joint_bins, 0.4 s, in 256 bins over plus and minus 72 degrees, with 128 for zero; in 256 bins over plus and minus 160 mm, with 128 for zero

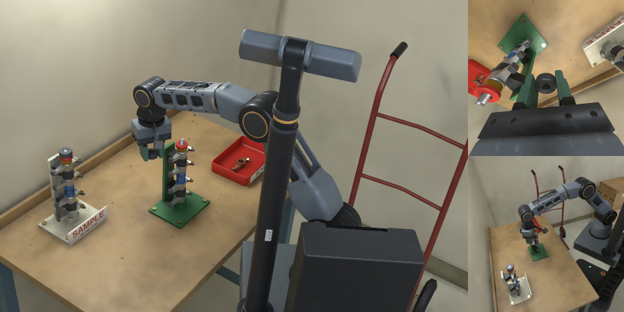R joints -58 36 72 0 73 30, 349 461 220, 0 0 -100, -47 88 0, 32. Torso joints 538. Base. Camera -984 293 1202, 81 -4 -59, 2 -100 8

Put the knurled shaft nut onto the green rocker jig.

134 116 132 127 136 80 2 128 128 128 128
